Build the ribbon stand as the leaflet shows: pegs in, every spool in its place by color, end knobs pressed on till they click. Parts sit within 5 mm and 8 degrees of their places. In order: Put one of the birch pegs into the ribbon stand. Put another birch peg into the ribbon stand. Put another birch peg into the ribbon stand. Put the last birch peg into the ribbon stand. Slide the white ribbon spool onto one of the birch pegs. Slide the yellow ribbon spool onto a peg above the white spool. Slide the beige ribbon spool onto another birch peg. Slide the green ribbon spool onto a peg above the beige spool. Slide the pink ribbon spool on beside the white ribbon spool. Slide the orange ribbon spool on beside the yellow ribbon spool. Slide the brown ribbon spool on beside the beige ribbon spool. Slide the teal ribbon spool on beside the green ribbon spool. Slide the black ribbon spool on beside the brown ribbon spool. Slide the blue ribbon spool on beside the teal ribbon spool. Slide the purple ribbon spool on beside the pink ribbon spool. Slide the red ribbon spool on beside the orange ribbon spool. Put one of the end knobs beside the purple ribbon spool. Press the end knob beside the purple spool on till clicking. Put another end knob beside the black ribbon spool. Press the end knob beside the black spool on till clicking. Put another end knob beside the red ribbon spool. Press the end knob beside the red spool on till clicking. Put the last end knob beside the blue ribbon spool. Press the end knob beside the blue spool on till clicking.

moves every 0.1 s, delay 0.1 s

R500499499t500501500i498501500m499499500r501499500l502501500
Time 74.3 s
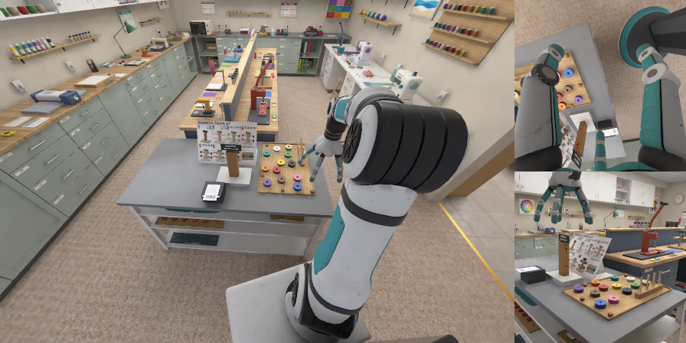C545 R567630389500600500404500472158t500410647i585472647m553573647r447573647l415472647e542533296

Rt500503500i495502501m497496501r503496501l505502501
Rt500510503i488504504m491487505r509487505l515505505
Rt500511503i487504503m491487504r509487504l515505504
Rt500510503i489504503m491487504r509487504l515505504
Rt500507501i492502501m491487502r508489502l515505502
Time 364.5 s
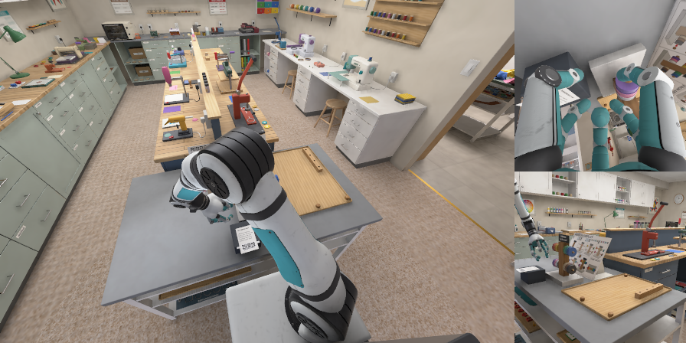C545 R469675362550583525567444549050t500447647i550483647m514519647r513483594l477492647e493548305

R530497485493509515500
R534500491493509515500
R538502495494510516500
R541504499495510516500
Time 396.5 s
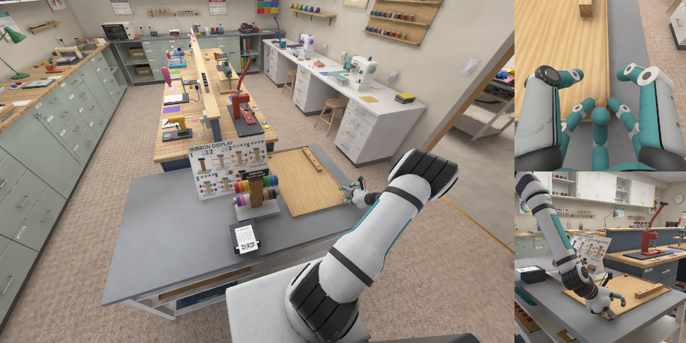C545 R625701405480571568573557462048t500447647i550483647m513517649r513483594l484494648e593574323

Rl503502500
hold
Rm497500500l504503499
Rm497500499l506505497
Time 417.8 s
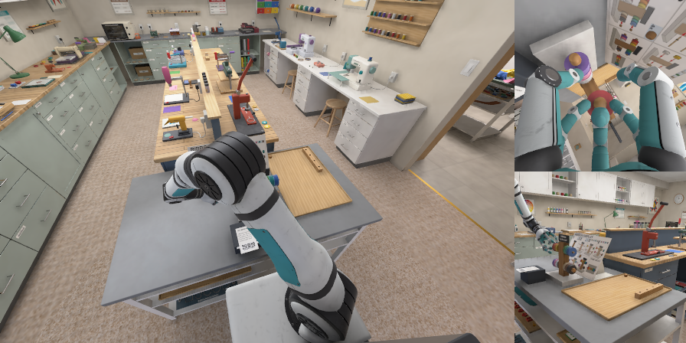C545 R467660382562560551549420535050t500447647i550483647m514520646r513483594l477493646e488552307

hold
hold
R501499500
hold
hold
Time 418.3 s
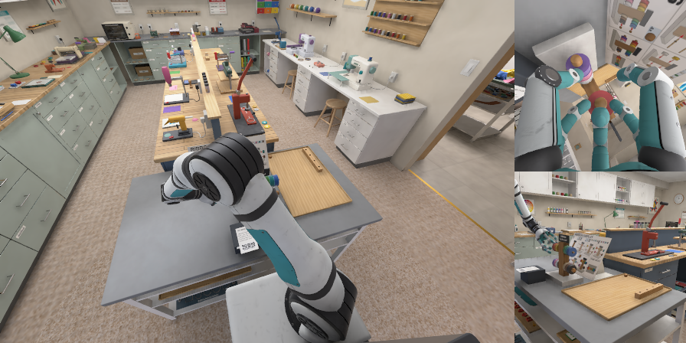C545 R466660382562560551549420535050t500447647i550483647m514520646r513483594l477493646e488553307

Rm496495500l506502500
hold
Rm496495500l506502500
Rm496495500l506502500
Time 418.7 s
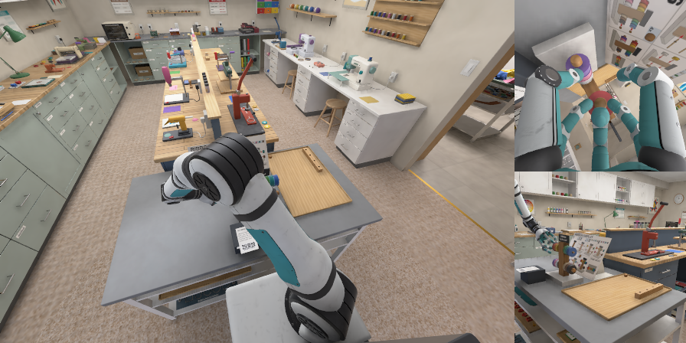C545 R466660382562560551549420535046t500447647i550483647m511516647r513483594l481494647e488553307

Rm496495500l506502500
Rm496495500l506502500
Rm497495500l506502500
Rm497495500l506502499
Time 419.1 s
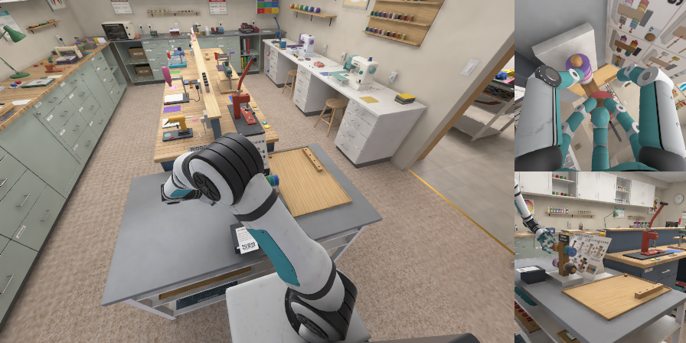C545 R466660382562560551549420535042t500447647i550483647m507511647r513483594l487496647e488553307

hold
hold
Rl501500500
R503498500
R505498501
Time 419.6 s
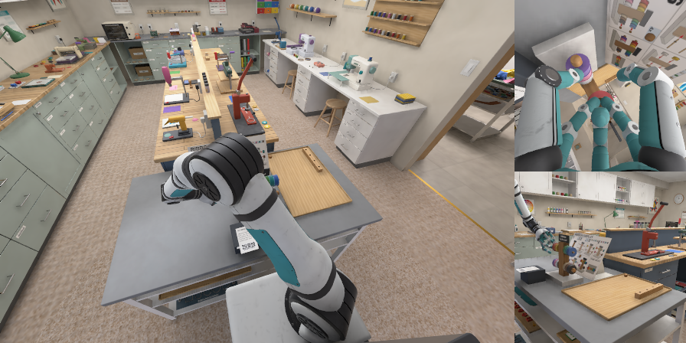C545 R466660382562560551549420535039t500447647i550483647m505507647r513483594l492498646e488553307

R507499501
R507499501m499501499
R508499501m498503499l499503501
R508499501m496506499l497506501
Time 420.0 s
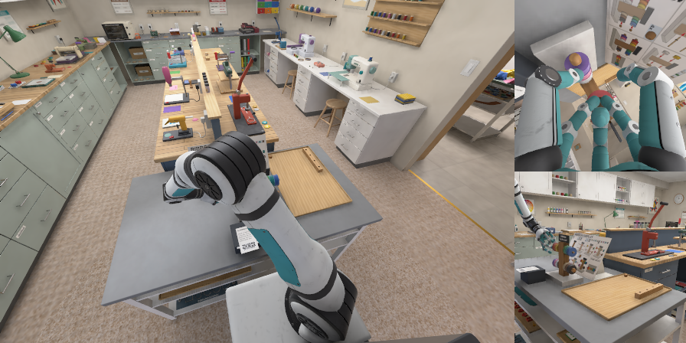C545 R467660382562560551549420535038t500447647i550483647m506504647r513483594l494496646e489552307

Rm494508500l495509501
R506500500m494508502l494509502
Rm492506502l493509502
hold
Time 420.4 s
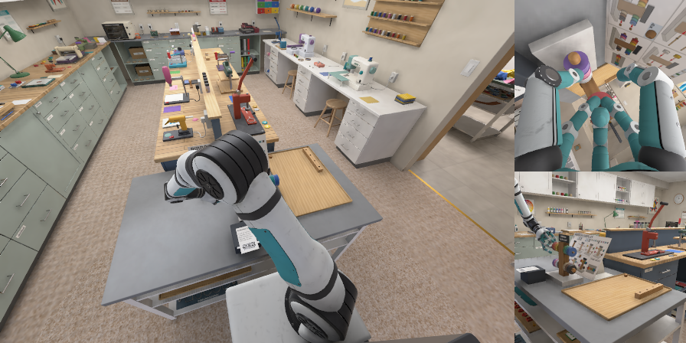C545 R468660382562560551549420535039t500447647i550483647m506506645r513483594l494497646e490551307

hold
hold
R505500500
R503500499
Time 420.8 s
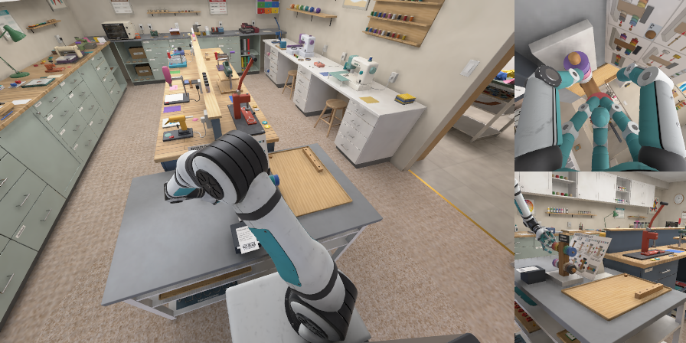C545 R468660382561560551549420535038t500447647i550483647m504506646r513483594l492497647e490551307

R501500499
R500500499
R499500499
R499500498
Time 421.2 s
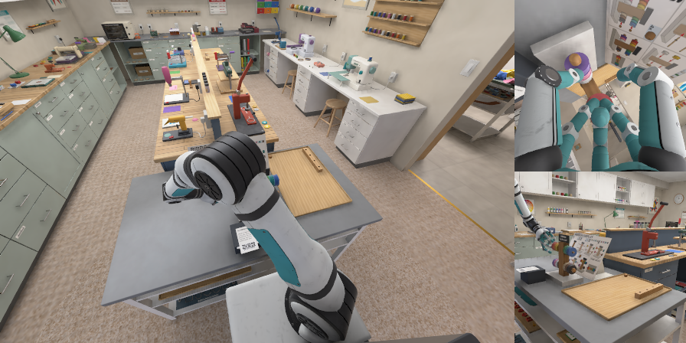C545 R467660382562560551549420535039t500447647i550483647m501509647r513483594l489500648e489552307

Rm507495499l505494497
R501499499m508493498l506491497
Rm507493498l507491497
Rm501499500l503497499
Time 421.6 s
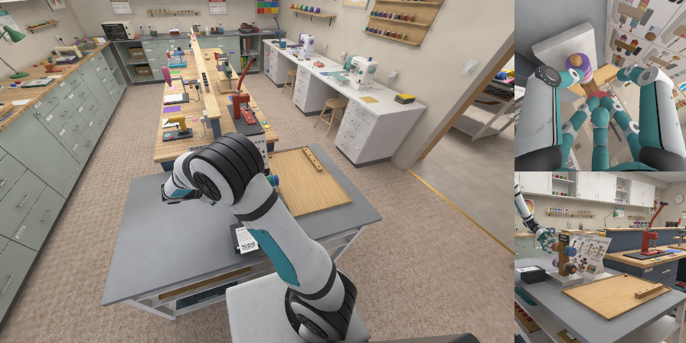C545 R466660382562560551549420535039t500447647i550483647m507504646r513483594l494495646e488553307

Rm498502501l499503501
Rm497503501
Rm501507501l493502501
Rl493500501
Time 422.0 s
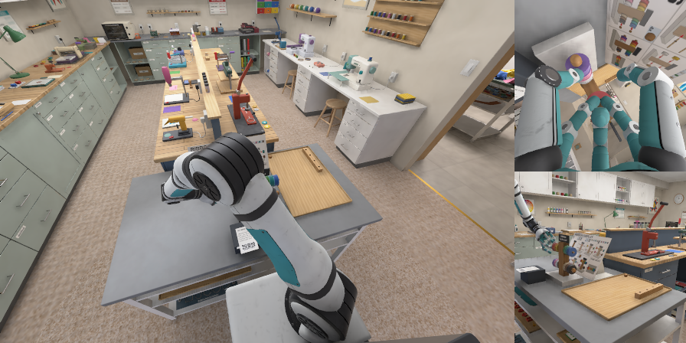C545 R466660382562560551549420535039t500447647i550483647m506506646r513483594l494496646e488553307

Rm503505501
Rm504505501l494499501
Rm504505500l494498500
Rm504505500l494498500
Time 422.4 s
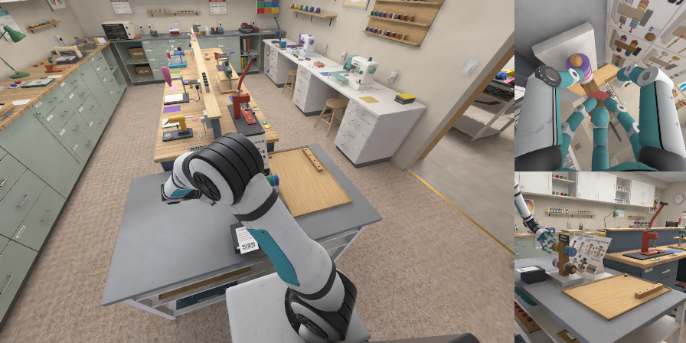C545 R466660382562560551549420535044t500447647i550483647m509513647r513483594l486495647e488553307

Rm504505500l494498500
Rm504505500l494498500
Rm504505500l494498500
Rl495498500
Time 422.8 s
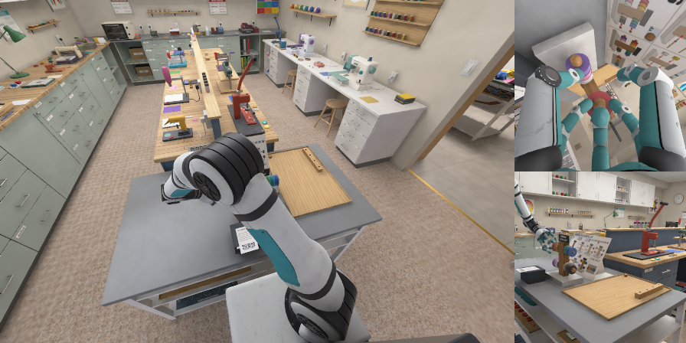C545 R466660382562560551549420535049t500447647i550483647m514518647r513483594l479493647e488553307

hold
hold
R504499500l499500500
R507499500
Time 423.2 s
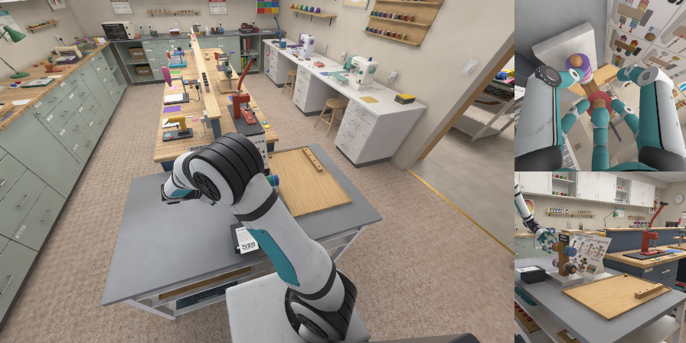C545 R466660382562560551549420535051t500447647i550483647m516521647r513483594l475492647e488553307

R508499500
R508499500
R508499501
R508499500
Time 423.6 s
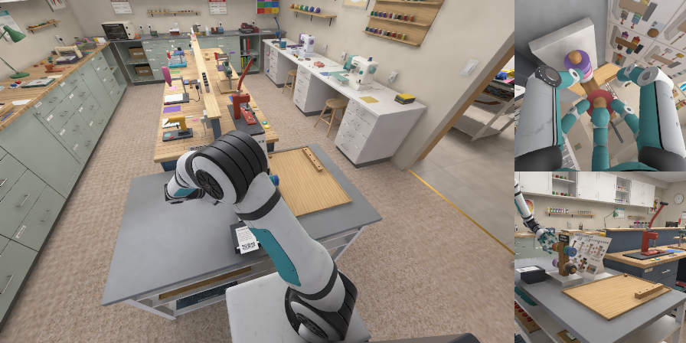C545 R469660382562560551549420535051t500447647i550483647m516521647r513483594l475492647e489552307

R505499500501500500500
hold
R501499499
hold
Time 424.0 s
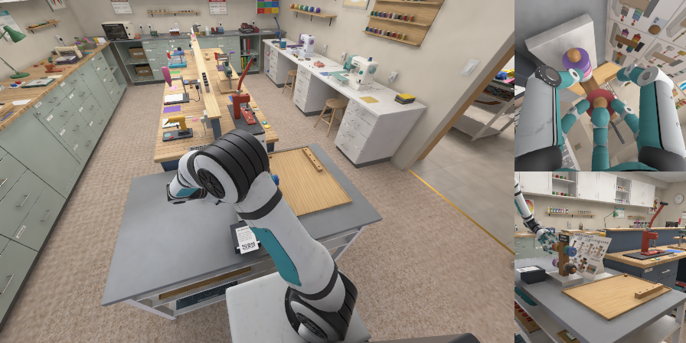C545 R470660382562559552548419534051t500447647i550483647m516521647r513483594l475492647e490551307

hold
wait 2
Rm496495500l506502500
hold
Rl506502501
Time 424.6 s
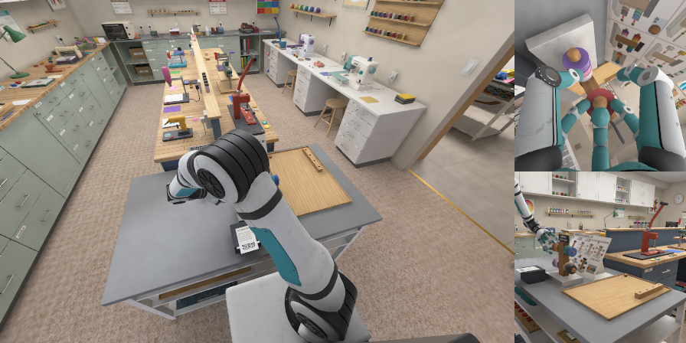C545 R470660382562559552548419534049t500447647i550483647m514519647r513483594l477493647e490551307

Rm496495500l506502500
hold
Rm497496499l505502498
Rm495494497l507503497
Rm493493496l510503495
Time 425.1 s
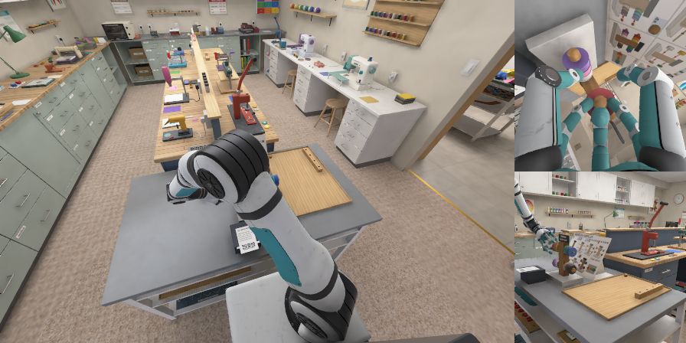C545 R470660382562559552548419534046t500447647i550483647m512515648r513483594l482494648e490551307

Rm491491494l511504494
Rm490491493l513505493
Rm489491493
Rl512506493
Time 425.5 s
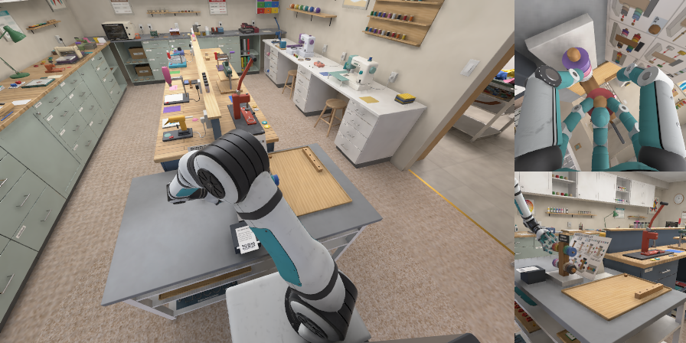C545 R470660382562559552548419534045t500447647i550483647m511514648r513483594l483494647e490551307

hold
R499499500
R498499500
R498499499
R498499499
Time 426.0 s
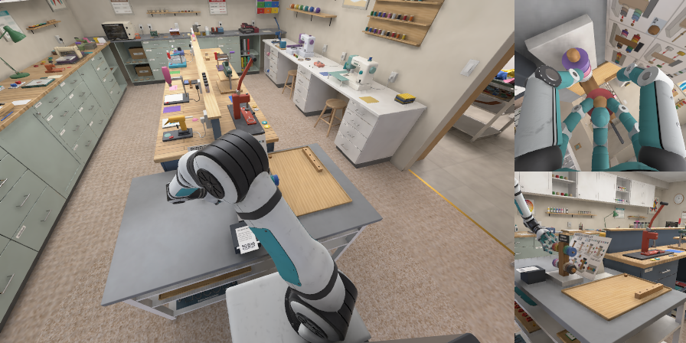C545 R470660383562559552548419534045t500447647i550483647m510515648r513483594l483494648e489551307

hold
hold
R501499499
hold
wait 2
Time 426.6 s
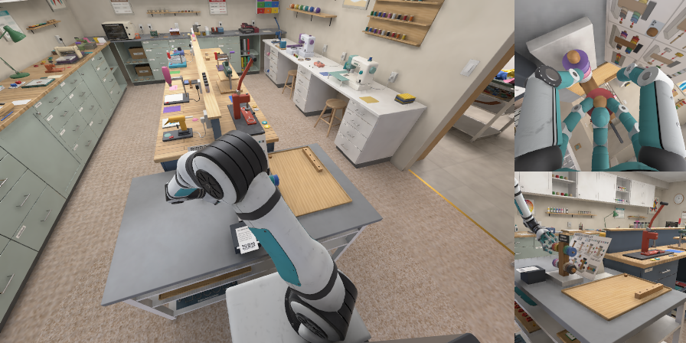C545 R469660383562559552548419534045t500447647i550483647m510514647r513483594l483493647e489552307

R502498500
R502497500
R505497500
R507498501
R506499501
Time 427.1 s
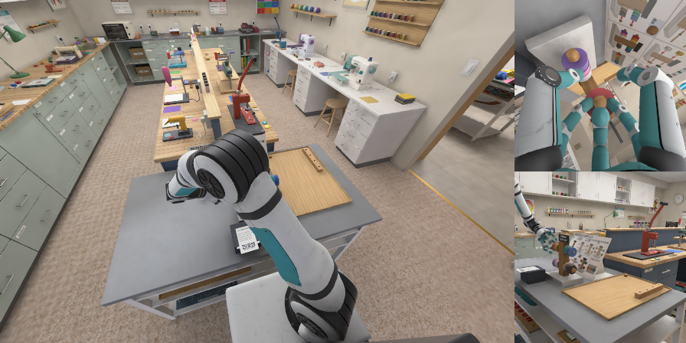C545 R470660383562559552548419534045t500447647i550483647m510514647r513483594l483493647e490551307

hold
R501500499
R501501499
R501501499
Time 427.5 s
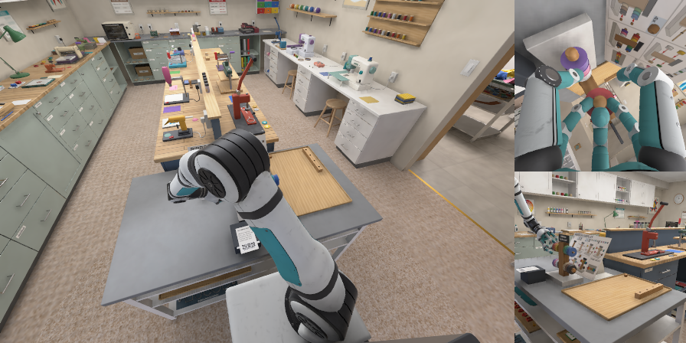C545 R471660383562559552548419534045t500447647i550483647m511514647r513483594l483493647e490551307

hold
hold
Rm504505500l494498500
hold
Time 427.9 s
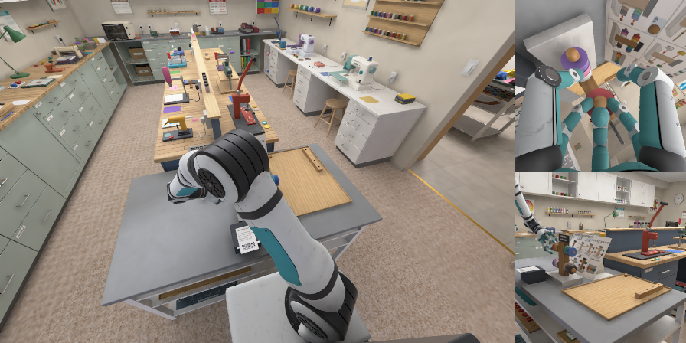C545 R470660383562559552548419534045t500447647i550483647m511514647r513483594l483493647e490551307

Rm504505500
Rm503504500l496498500
Rm501501500l499500500
Rm499500500
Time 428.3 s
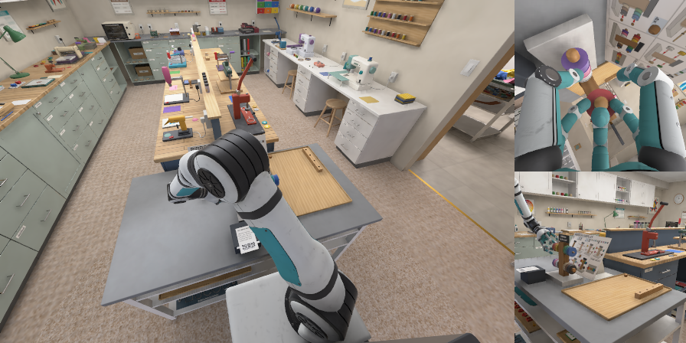C545 R471660383562559552548419534050t500447647i550483647m515519647r513483594l478491647e490551307

hold
Rm499499500
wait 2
R498492494m500501500l500501500
R494485490
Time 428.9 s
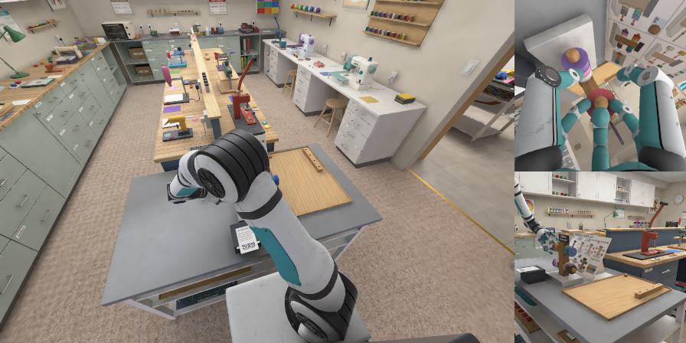C545 R471660383562559552548419534049t500447647i550483647m514519647r513483594l477492647e490551307

R492480491500500502500
R493477498499502504500
R496470512499504507500
R500466526499506511500
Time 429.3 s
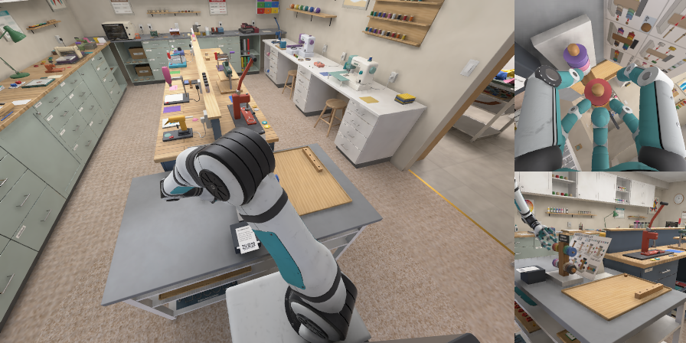C545 R467653380561561551551421534050t500447647i550483647m514520647r513483594l477493647e493548304

R507468537499508513500
R514474544499508514500
R519479547499507514500
R522482547500507514500
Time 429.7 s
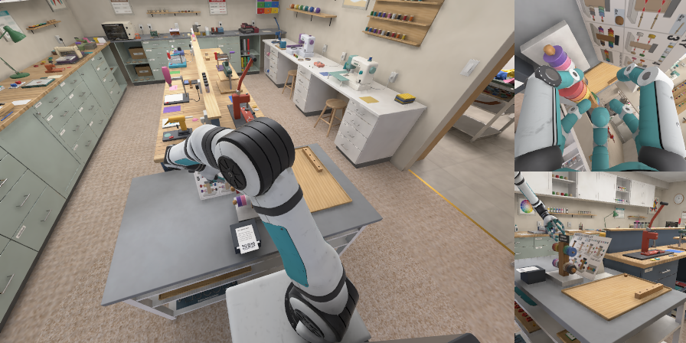C545 R469640395553573543568433529050t500447647i550483647m514520647r513483594l477493647e500545307

R525485546501507513500
R527487546501506513500
R529489545501506513500
R531490544501506513500
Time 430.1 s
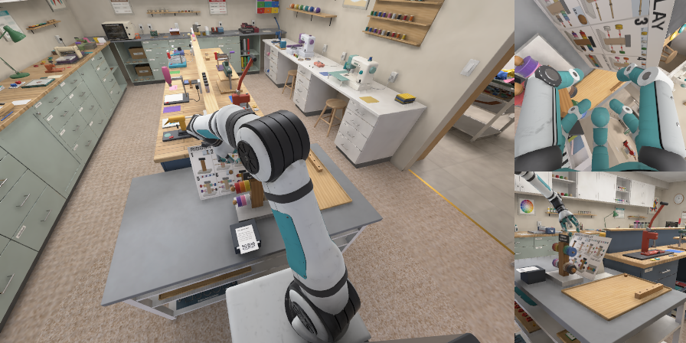C545 R477634413544581539581446522050t500447647i550483647m514520647r513483594l477493647e507546314

R532490544502506513500
R533491543502506513500
R535492542502505513500
R536494541503505513500
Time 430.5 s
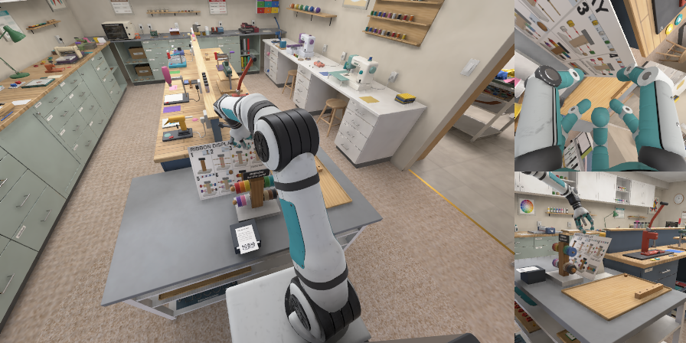C545 R490631433531588536592463513050t500447647i550483647m514520647r513483594l477493647e514549322

R537495540504505513500
R538496539504505513500
R539499538503505514500
R539503538503505515500
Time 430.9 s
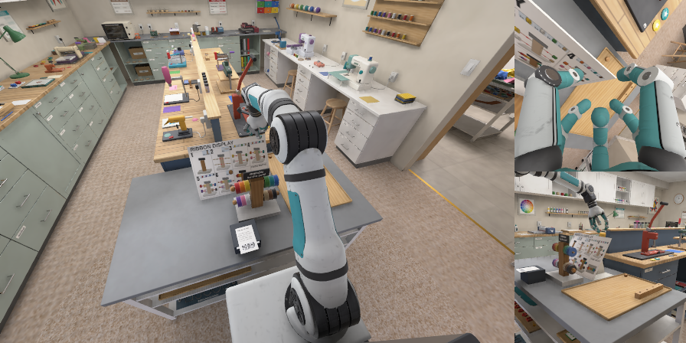C545 R507628454514591538599484503050t500447647i550483647m514520647r513483594l477493647e522554332

R538510538504505515500
R535517536505504516500
R528528533505503516500
R521537529504503516500
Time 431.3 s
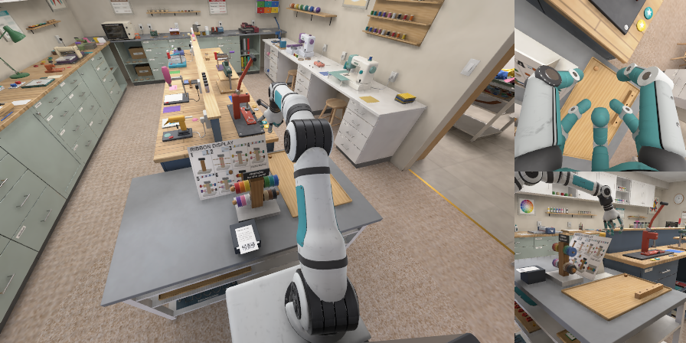C545 R522633470495591542600507495050t500447647i550483647m514520647r513483594l477493647e532565343

R513545525504503515500
R507549520504503514500
R502551515504502513500
R499552512504502513500
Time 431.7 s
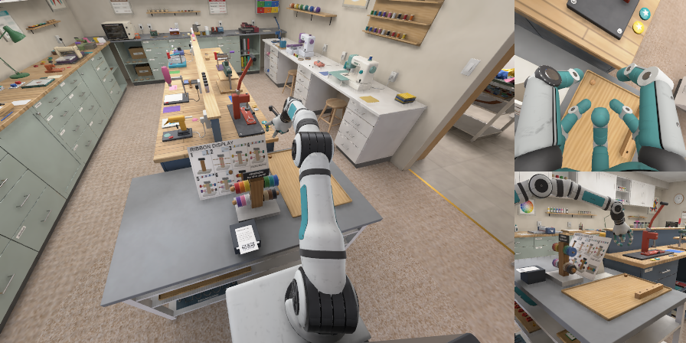C545 R528652482478585547595530492050t500447647i550483647m514520647r513483594l477493647e539581352

R496553510503503512500
R494553507503503512500
R492550504504502511500
R493545502504502509500
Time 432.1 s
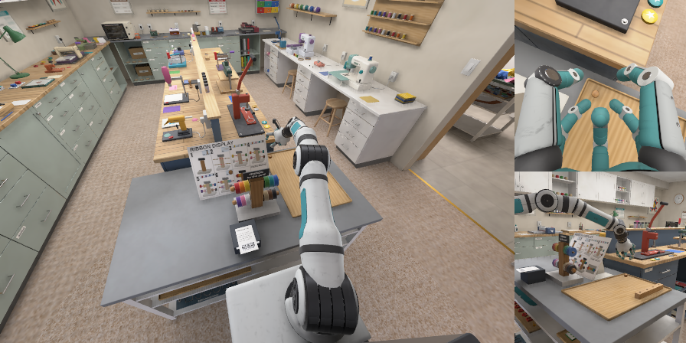C545 R527675488464578552588547490050t500447647i550483647m514520647r513483594l477493647e542596357

R494532501503502506500
R496520500502502504500
R498510499501501503500
R499505498
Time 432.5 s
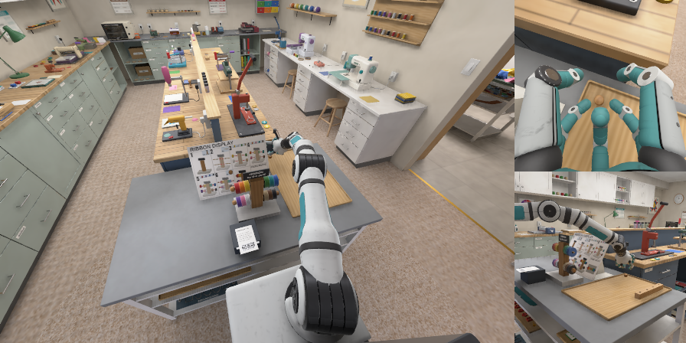C545 R525689489459572556582556489050t500447647i550483647m514520647r513483594l477493647e543606359

R500501499
hold
hold
R500499498
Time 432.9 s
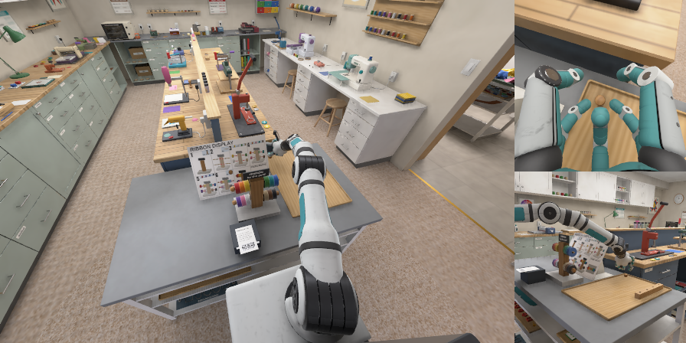C545 R524691489458571556581557489050t500447647i550483647m514520647r513483594l477493647e543607360

hold
hold
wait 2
R499499498
hold
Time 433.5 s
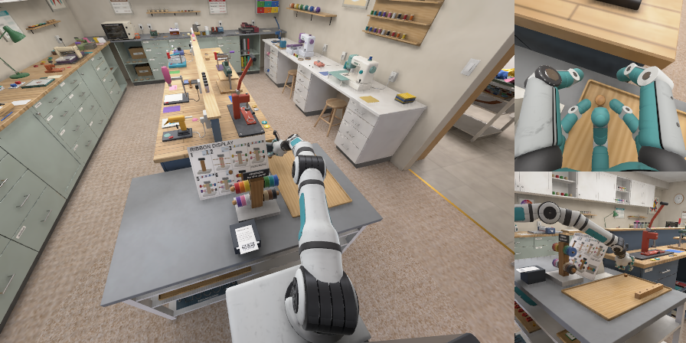C545 R524691489458571556581557489050t500447647i550483647m514520647r513483594l477493647e543607359

hold
hold
R496504503
R494510507501501500500
R495518505
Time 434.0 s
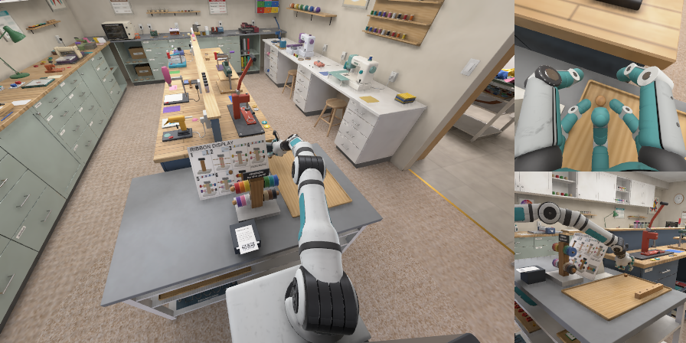C545 R524692490458571556581557489050t500447647i550483647m514520647r513483594l477493647e543609360

R497519502
R499517499
R500512499
R500506499
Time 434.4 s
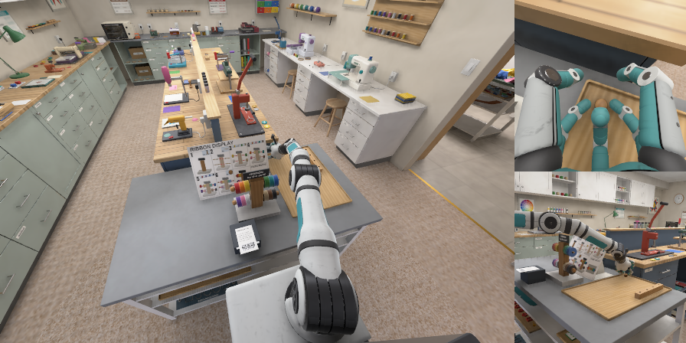C545 R522700491458571557581557489050t500447647i550483647m514520647r513483594l477493647e542619360

hold
R500499498
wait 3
Rm498497500l503501500
hold
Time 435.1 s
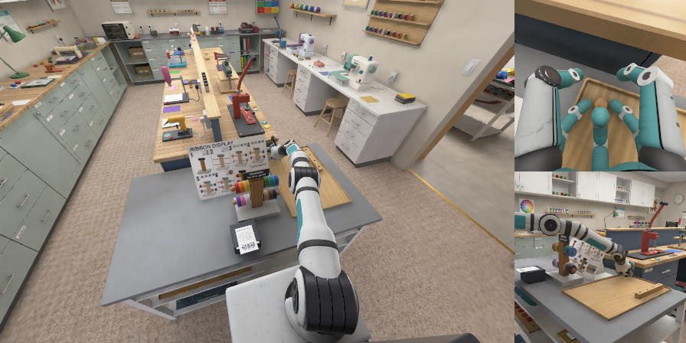C545 R522702491458571557581557489050t500447647i550483647m514520647r513483594l477493647e542621360

hold
Rm498497500l503501500
Rl503501500
Rm498498500l503501500
Rm498498500l503501500
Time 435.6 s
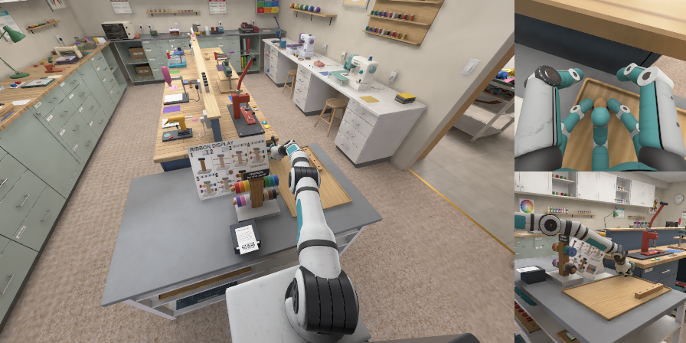C545 R522702491458571557581557489047t500447647i550483647m512516648r513483594l481494647e542621360

Rm498498500
hold
Rm498498500l503502500
hold
Rm498498500l502502500
R500498499m498497500
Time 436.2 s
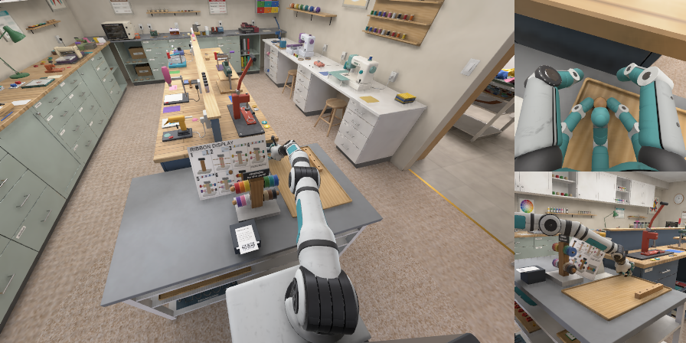C545 R522702491458571557581557489046t500447647i550483647m511515649r513483594l482494649e542621360

R500491499
R500484498
R500479498
R500481498
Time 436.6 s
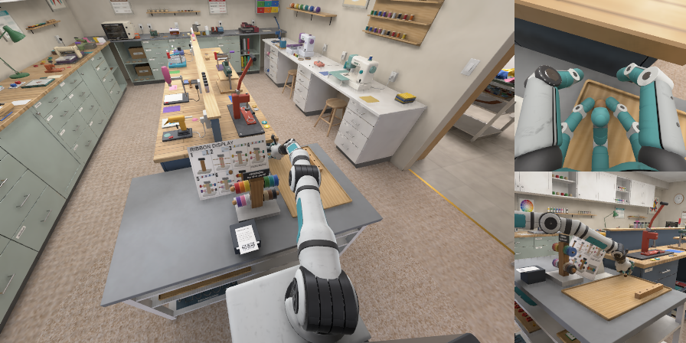C545 R522699491458570557581557489044t500447647i550483647m510513649r513483594l483495649e542618360

R500489499
R500496499
R500499498
hold
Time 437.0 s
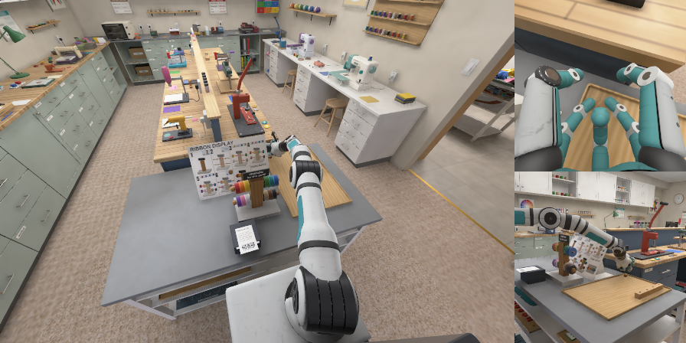C545 R522694491458571557581557489044t500447647i550483647m510512649r513483594l484495648e542613360

hold
Rm501503500l497498500
hold
hold
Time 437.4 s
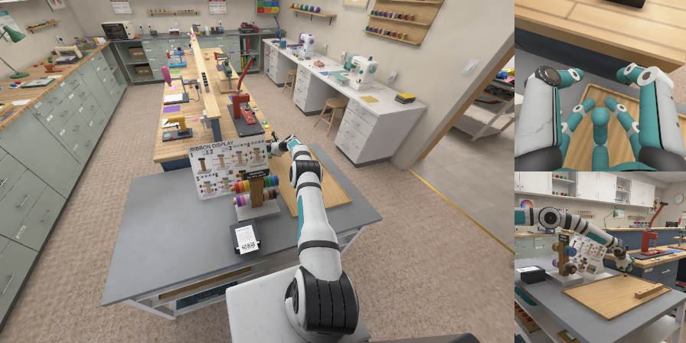C545 R522694491458571557581557489044t500447647i550483647m510513649r513483594l484495648e542613360

Rm502502500l497499500
Rm502502500l497499500
Rm502502500l497499500
Rm502502500l497499500
Rm502502500l497499500
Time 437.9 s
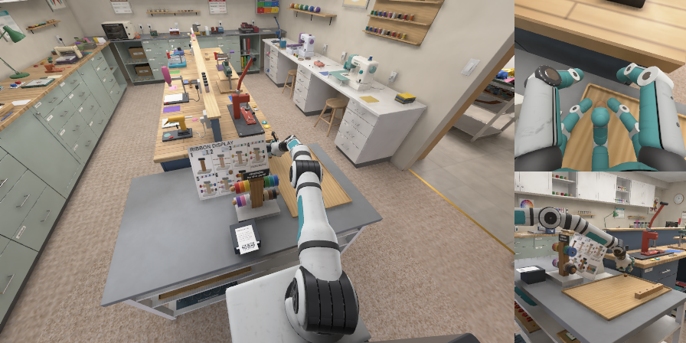C545 R522694491458571557581557489047t500447647i550483647m512517649r513483594l478493648e542613360

Rm502502500l497499500
Rm502503500
Rl499500499
Rm501503500l500500499
R501498498m500500498l501500499
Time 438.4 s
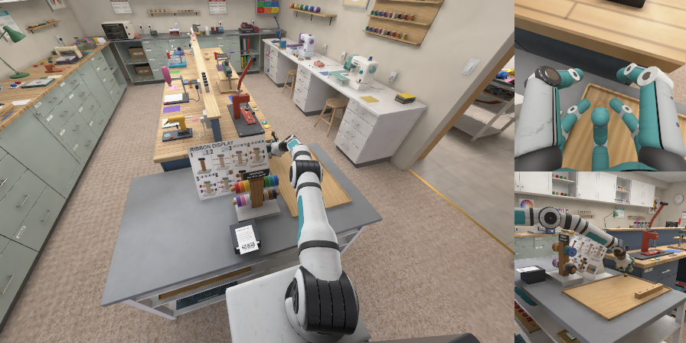C545 R522694491458571557581557489050t500447647i550483647m515520649r513483594l476492648e542613360

R505492496500499501500
R509487493499499501500
R508488492
R505495492
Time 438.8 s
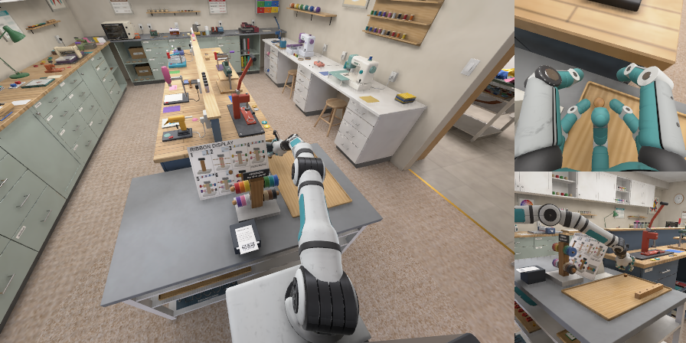C545 R524691490457571556581558489050t500447647i550483647m514519647r513483594l476492647e543610360

R502500495
R500502497501500499500
R499500498
hold
